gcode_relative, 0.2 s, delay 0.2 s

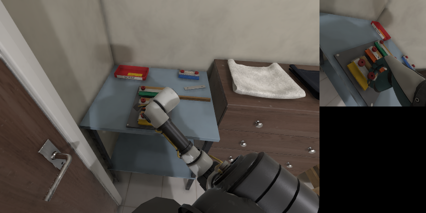R 447 -350 56, 0 0 -100, 92 -38 0, 18, tips 15 31 124, 24 63 125, 6 64 124, -10 43 56, -22 42 51. Base. Head -39 44. Camera 68 -56 611, 53 -45 -71, -63 -77 2

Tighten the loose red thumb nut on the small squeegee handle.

G91 G1 X0.3 Y0.1 Z-0.1 A-0.2 B0.2 C-15.5 S2.8
